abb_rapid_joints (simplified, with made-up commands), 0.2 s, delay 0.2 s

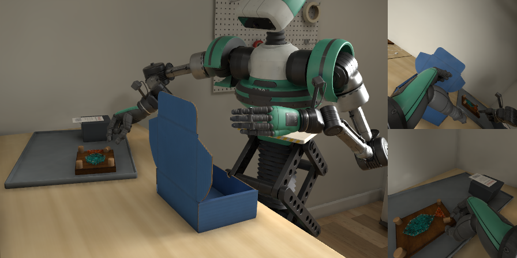R joints 57 70 -63 128 24 -100 149, 493 -331 69, 57 4 -82, 7 -100 0, 13, tips 15 27 124, 15 67 125, 7 43 68, -10 41 60, -22 40 54. L joints -13 22 15 143 81 -43 34, 407 124 211, 20 -97 -15, -96 -16 -22, 96, tips 15 12 123, 21 -106 124, 4 -106 125, -13 -107 122, -28 -104 102. Torso joints 232. Base. Camera 1221 654 430, -73 -63 -26, -66 75 1
T_ROB_R: MoveAbsJ [56.7,70.2,-62.8,128.2,24.2,-99.5,149.2], v10, fine, tool0;
T_ROB_R: g_MoveTo 12.8;
T_ROB_R: Set_thumb [15.5,27.2,124.0];
T_ROB_R: Set_index [15.5,66.7,125.1];
T_ROB_R: Set_middle [6.6,43.2,67.7];
T_ROB_R: Set_ring [-9.9,41.4,59.7];
T_ROB_R: Set_little [-21.9,40.1,53.9];
T_ROB_L: MoveAbsJ [-12.8,22.4,14.5,142.6,80.5,-43.3,34.1], v10, fine, tool0;
T_ROB_L: g_MoveTo 96.0;
T_ROB_L: Set_thumb [15.0,11.9,123.1];
T_ROB_L: Set_index [21.1,-105.6,124.2];
T_ROB_L: Set_middle [4.0,-106.2,125.3];
T_ROB_L: Set_ring [-12.6,-106.9,121.5];
T_ROB_L: Set_little [-28.1,-104.4,102.2];
Set_torso [232.4];
Set_base [0.0,0.0,0.0];

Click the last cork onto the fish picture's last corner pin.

T_ROB_R: MoveAbsJ [57.1,69.6,-67.0,126.8,22.2,-97.6,151.6], v100, fine, tool0;
T_ROB_R: g_MoveTo 14.0;
T_ROB_R: Set_thumb [15.6,26.8,124.0];
T_ROB_R: Set_index [15.4,67.1,125.1];
T_ROB_R: Set_middle [6.6,42.5,70.8];
T_ROB_R: Set_ring [-9.9,40.5,65.4];
T_ROB_R: Set_little [-21.3,39.3,59.4];
T_ROB_L: MoveAbsJ [-12.7,22.4,14.5,142.7,80.4,-43.3,34.3], v10, fine, tool0;
Set_base [-0.1,0.0,0.0];
